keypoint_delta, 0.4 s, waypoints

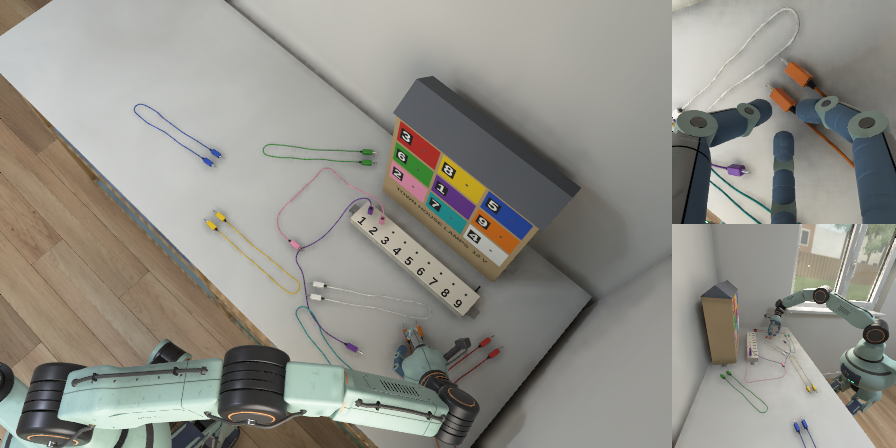R 169 1252 243, -15 77 62, 18 64 -75, 23, tips 0 -20 147, 17 10 147, -17 9 147. Base. Camera 1284, 1 92 38, 100 -1 0

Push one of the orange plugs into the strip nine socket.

R495517519501504496499498503t500500500i500500500m500500500 B500500500
